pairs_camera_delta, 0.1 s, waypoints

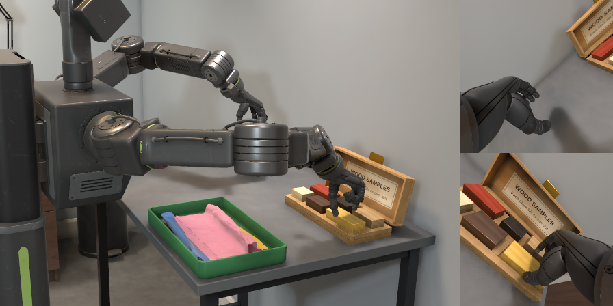R 265 128 1508, 6 95 31, 88 -19 44, 26, tips 13 13 105, 13 65 105, 5 36 62, -8 34 55, -18 34 48. L 58 -66 1820, -2 96 29, -90 11 -42, 47, tips 13 -10 104, 18 -69 105, 3 -69 105, -11 -69 102, -24 -71 92. Base. Camera 1412, 2 -96 -29

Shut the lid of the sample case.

R: position x=+0 y=-3 z=-1 grip=+1 thumb thumb_x=+0 thumb_y=+0 thumb_z=+0 index index_x=+0 index_y=+0 index_z=+0 middle middle_x=+0 middle_y=+0 middle_z=+0 ring ring_x=+0 ring_y=+0 ring_z=-1 little little_x=+0 little_y=+0 little_z=+1 | L: position x=+0 y=+0 z=+1 rotation rx=+0.1 ry=+0.0 rz=+0.0 grip=+1 thumb thumb_x=+0 thumb_y=+0 thumb_z=+0 index index_x=+0 index_y=+0 index_z=+0 middle middle_x=+0 middle_y=+0 middle_z=-1 ring ring_x=+0 ring_y=+0 ring_z=+0 little little_x=+0 little_y=+0 little_z=+0 | base forward=+0 left=+0 turn_left=+0.0
